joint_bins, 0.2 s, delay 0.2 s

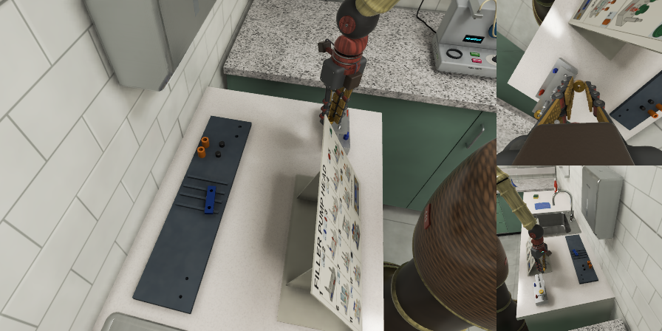R joints 22 12 40 99 1 28 -161, 486 -179 154, 0 0 -100, 66 75 1, 24. Torso joints 434. Base. Camera 480 479 779, 21 -56 -81, -94 -33 -1

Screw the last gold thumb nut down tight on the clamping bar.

131 129 129 128 130 125 123 35 128 128 128 128
